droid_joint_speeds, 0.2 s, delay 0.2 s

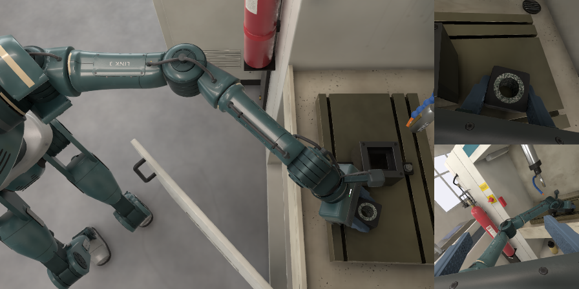R joints 85 17 -33 125 77 -62 -130, 299 73 1316, 18 98 -7, 93 -20 -32, 110. L joints 90 50 -97 49 71 -45 -145, 696 545 940, 64 30 -71, 43 -90 1, 50. Torso joints 341. Camera 623 252 1669, -33 23 -92, 68 73 -7

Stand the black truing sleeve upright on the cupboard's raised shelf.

[-0.01, 0.00, -0.01, -0.01, 0.00, 0.01, -0.01, 0.00, 0.21, 0.51, -0.09, 1.14, -0.44, -0.35, 0.68, 0.63, 0.001]
